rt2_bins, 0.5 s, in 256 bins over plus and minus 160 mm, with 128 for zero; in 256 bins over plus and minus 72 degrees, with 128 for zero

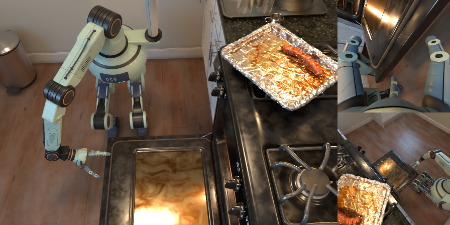R 379 -83 11, -1 86 -50, 0 -50 -86, 142, tips 0 -82 147, 71 41 147, -71 41 147. Camera 1168 269 1467, -60 0 -80, 3 100 -2

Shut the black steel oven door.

0 129 129 118 129 128 128 0 128 128 128 128 128 128 128 128 128
